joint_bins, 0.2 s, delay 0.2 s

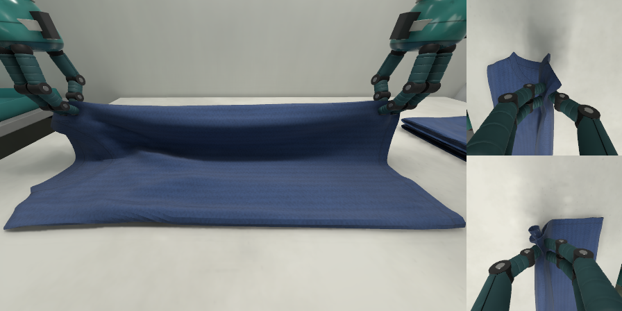R joints 81 70 -63 96 91 -91 -137, 492 -293 919, -6 -1 -100, -100 -1 6, 2, tips 0 -12 145, 12 7 146, -12 8 146. L joints 86 75 -71 97 -84 85 42, 487 309 919, -5 0 -100, 100 1 -5, 1, tips 0 13 146, 12 -4 147, -12 -6 145. Torso joints 458. Base. Head 0 36. Camera 194 0 1019, 81 0 -59, 0 -100 0

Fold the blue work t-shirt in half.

130 136 132 141 136 122 135 0 128 128 128 128 128 128 128 128 128 130 137 132 141 135 133 134 0 128 128 128 128 128 128 128 128 128 128 128 128 128 128 128
